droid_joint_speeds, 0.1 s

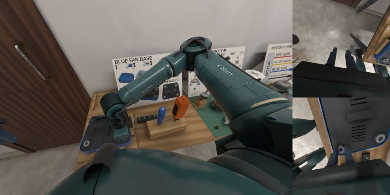R joints 96 13 -108 116 -92 72 16, 310 5 70, 0 1 -100, 100 -5 0, 20. L joints 117 78 -119 108 94 -86 -158, 399 402 145, 0 1 -100, -12 -99 -1, 27. Torso joints 351. Base. Head -19 46. Camera 105 -27 501, 66 -23 -72, -33 -94 0

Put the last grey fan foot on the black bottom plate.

[0.00, 0.00, 0.00, 0.00, 0.00, 0.00, 0.00, 0.71, 0.00, 0.00, 0.00, 0.00, 0.00, 0.00, 0.00, 0.75, 0.000, 0.000, 0.000, 0.00, 0.00, 0.00]
